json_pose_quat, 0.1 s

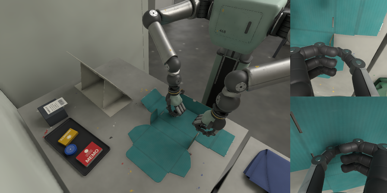R 543 -64 815, 14 18 -97, -3 98 18, 0, tips 0 3 141, 23 11 108, 0 12 109, -23 11 108. L 608 148 916, 0 -13 -99, -1 99 -13, 0, tips 0 0 145, 23 -11 108, 0 -11 108, -23 -11 108. Base. Camera 1096 234 1583, -52 -48 -71, -66 75 -3
{"right": {"position": [0.543, -0.064, 0.815], "rotation": [0.070, -0.010, 0.993, 0.090], "gripper": 0.000, "thumb": [0.000, 0.003, 0.141], "index": [0.023, 0.011, 0.108], "middle": [0.000, 0.012, 0.109], "ring": [-0.023, 0.011, 0.108]}, "left": {"position": [0.608, 0.148, 0.916], "rotation": [0.002, -0.007, 0.998, -0.063], "gripper": 0.000, "thumb": [0.000, 0.000, 0.145], "index": [0.023, -0.011, 0.108], "middle": [0.000, -0.011, 0.108], "ring": [-0.023, -0.011, 0.108]}, "base": [0.000, 0.000, 0.000]}

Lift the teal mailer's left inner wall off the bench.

{"right": {"position": [0.542, -0.066, 0.796], "rotation": [0.068, -0.009, 0.994, 0.080], "gripper": 0.025, "thumb": [0.000, -0.031, 0.154], "index": [0.023, 0.011, 0.109], "ring": [-0.023, 0.011, 0.109]}, "left": {"position": [0.582, 0.190, 0.915], "rotation": [0.001, -0.007, 0.999, -0.045], "thumb": [0.000, -0.001, 0.145], "middle": [0.000, -0.011, 0.109]}}
